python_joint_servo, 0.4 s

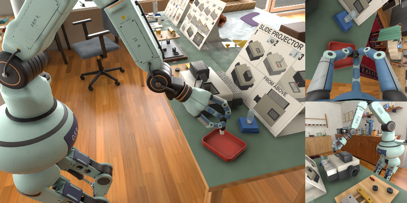R joints 11 32 117 -4 -29 64, 599 -123 111, 78 -14 -62, 15 -91 39, 17, tips 0 -18 146, 12 7 146, -15 9 146. Torso joints 261. Base. Camera 375 -654 597, 0 80 -59, 100 -6 -7
arm.servo_j([0.199, 0.550, 2.034, -0.063, -0.500, 1.116])
arm.gripper.move(0.017)
arm.move_thumb(0.000, -0.018, 0.146)
arm.move_index(0.012, 0.007, 0.146)
arm.move_middle(-0.015, 0.009, 0.146)
torso.move(0.261)
base.move(0.000, 0.000, 0.000)

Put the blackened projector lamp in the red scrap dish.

arm.servo_j([0.222, 0.589, 2.014, -0.053, -0.507, 1.115])
arm.gripper.move(0.002)
arm.move_thumb(0.000, -0.008, 0.142)
arm.move_index(0.004, 0.003, 0.142)
arm.move_middle(-0.003, 0.000, 0.140)
